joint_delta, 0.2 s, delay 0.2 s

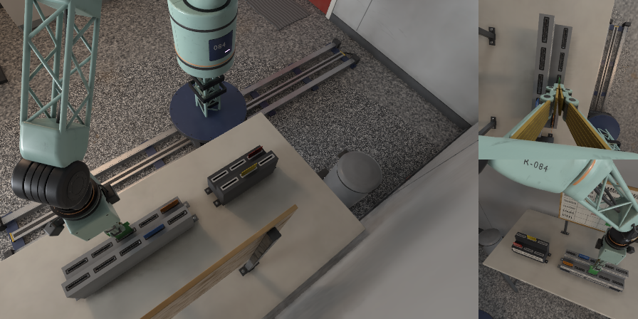R joints 49 53 76 0 51 -139, 647 -707 163, 0 0 -100, -100 0 0, 0. Torso joints 165. Base. Camera 972 -589 971, -33 31 -89, 59 80 6

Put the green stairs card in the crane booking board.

R500517505500477500500 B500500500
